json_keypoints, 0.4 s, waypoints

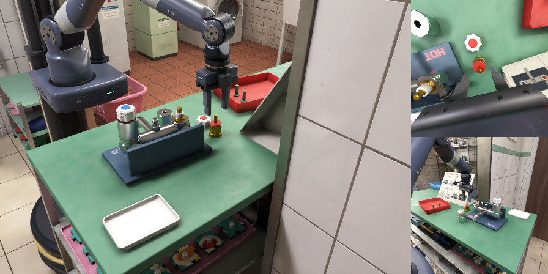R 612 221 93, 0 0 -100, 5 100 0, 51. Base. Camera 1280 -358 552, -66 53 -54, 63 78 1
{"arm": {"points": [612.9, 220.8, 212.8, 610.5, 185.9, 92.6, 614.2, 256.6, 92.9]}, "base": [0.0, 0.0, 0.000]}

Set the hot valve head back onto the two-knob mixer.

{"arm": {"points": [610.9, 221.3, 144.7, 608.5, 186.5, 24.5, 612.2, 257.1, 24.8]}}
